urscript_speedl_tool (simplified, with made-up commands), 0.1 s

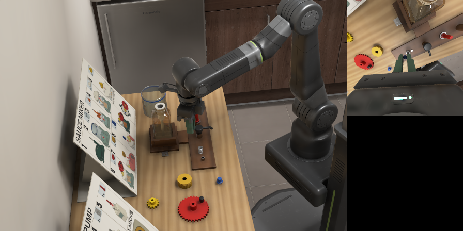R -28 1152 1248, 0 100 0, 32 0 95, 10. Base. Camera 1278, -5 66 75, 100 7 0

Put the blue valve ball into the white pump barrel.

speedl(in_tool([0.191, 0.071, -0.144, 0.00, 0.00, 0.00]), a=5)
rq_move(237)
set_base([0.000, 0.000, 0.00])
